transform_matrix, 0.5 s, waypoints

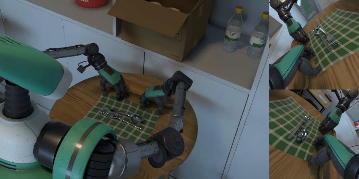R 608 -167 795, 2 2 -100, 1 100 2, 46, tips 15 17 124, 21 79 125, 4 77 125, -13 78 122, -28 79 109. L 610 26 795, 0 -1 -100, 2 100 -1, 45, tips 15 -17 124, 21 -78 126, 4 -78 125, -13 -77 122, -28 -80 109. Base. Camera -417 -536 1862, 69 30 -66, 43 -90 3
right matrix: -1.000 0.013 0.015 0.608 0.014 1.000 0.015 -0.167 -0.015 0.015 -1.000 0.795; gripper: 0.046; thumb: 0.015 0.017 0.124; index: 0.021 0.079 0.125; middle: 0.004 0.077 0.125; ring: -0.013 0.078 0.122; little: -0.028 0.079 0.109
left matrix: -1.000 0.021 0.000 0.610 0.021 1.000 -0.014 0.026 0.000 -0.014 -1.000 0.795; gripper: 0.045; thumb: 0.015 -0.017 0.124; index: 0.021 -0.078 0.126; middle: 0.004 -0.078 0.125; ring: -0.013 -0.077 0.122; little: -0.028 -0.080 0.109
base: 0.000 0.000 0.000

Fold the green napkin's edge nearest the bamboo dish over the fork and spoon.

right matrix: -1.000 0.015 0.014 0.608 0.015 1.000 0.014 -0.166 -0.014 0.015 -1.000 0.789; gripper: 0.009; thumb: 0.017 0.044 0.119; index: 0.021 0.065 0.123; middle: 0.004 0.068 0.124; ring: -0.013 0.070 0.121; little: -0.028 0.072 0.109
left matrix: -1.000 0.021 -0.001 0.610 0.021 1.000 -0.014 0.026 0.001 -0.014 -1.000 0.789; gripper: 0.040; thumb: 0.015 -0.018 0.125; index: 0.021 -0.072 0.125; middle: 0.004 -0.073 0.125; ring: -0.013 -0.072 0.122; little: -0.028 -0.075 0.109
